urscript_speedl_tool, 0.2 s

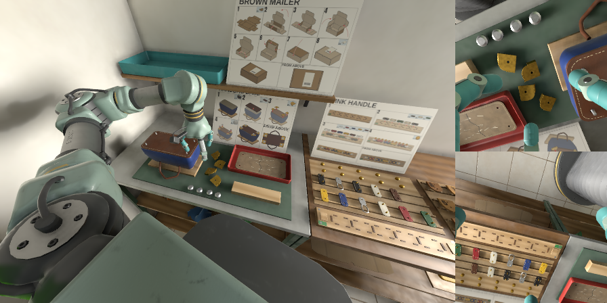R 454 287 7, 0 100 0, -86 0 50, 142, tips 0 -82 147, 71 41 147, -71 41 147. L -104 416 405, 0 100 0, -99 0 12, 77, tips 0 53 147, 37 -22 146, -38 -22 147. Base. Camera 1405, 0 72 69, 100 0 0

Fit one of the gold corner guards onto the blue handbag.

speedl(in_tool([0.000, -0.002, 0.000, 0.00, 0.00, 0.00]), a=5) # right
rq_move(0) # right
set_thumb([0.000, 0.000, 0.000]) # right
set_index([0.000, 0.000, 0.000]) # right
set_middle([0.000, 0.000, 0.000]) # right
speedl(in_tool([0.048, -0.122, 0.130, -0.03, -0.01, -0.14]), a=5) # left
rq_move(135) # left
set_thumb([0.000, -0.028, 0.000]) # left
set_index([-0.016, 0.010, 0.000]) # left
set_middle([-0.001, -0.003, 0.000]) # left
set_base([0.000, 0.000, 0.00])
